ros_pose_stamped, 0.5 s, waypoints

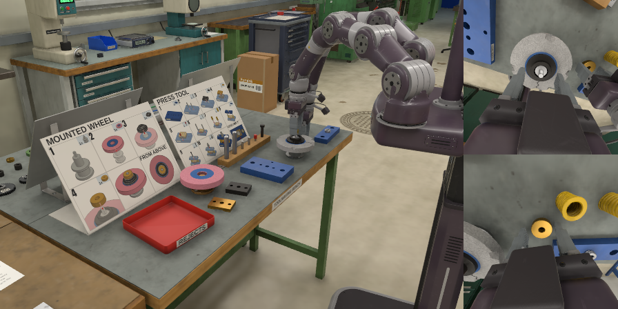R 450 -289 27, 1 0 -100, 3 -100 0, 56. L 445 -138 115, 0 1 -100, 2 -100 -1, 62. Base. Camera 31 1370 711, 38 -83 -42, -91 -41 0
right_pose: {position: {x: 0.4498, y: -0.2893, z: 0.0273}, orientation: {x: 1.000, y: 0.014, z: 0.003, w: 0.000}}
right_gripper: {position: 0.0561}
left_pose: {position: {x: 0.4452, y: -0.1382, z: 0.1148}, orientation: {x: -1.000, y: -0.010, z: 0.000, w: 0.003}}
left_gripper: {position: 0.0618}
base: {forward: 0.0000, left: 0.0000, turn_left: 0.000}

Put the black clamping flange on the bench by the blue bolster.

right_pose: {position: {x: 0.4495, y: -0.2893, z: 0.0607}, orientation: {x: 1.000, y: 0.014, z: 0.002, w: 0.000}}
left_pose: {position: {x: 0.4440, y: -0.1391, z: 0.0848}, orientation: {x: -1.000, y: -0.010, z: -0.001, w: 0.002}}
